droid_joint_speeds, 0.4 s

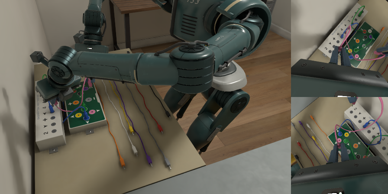R joints 92 30 -96 104 -100 52 15, 483 18 146, 27 48 -83, 89 -45 3, 10. L joints 98 35 -104 78 -69 51 -28, 606 111 164, 27 -47 -84, -89 -45 -4, 10. Torso joints 368. Base. Camera 540 736 634, -27 -72 -64, -94 35 -1

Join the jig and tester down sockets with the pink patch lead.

[-0.40, -0.10, -0.09, -0.16, -0.64, -0.58, 0.36, 1.00, -0.49, 0.01, 0.21, -0.24, 0.19, -0.44, -0.40, 1.00, 0.002, 0.000, 0.000, 0.000]
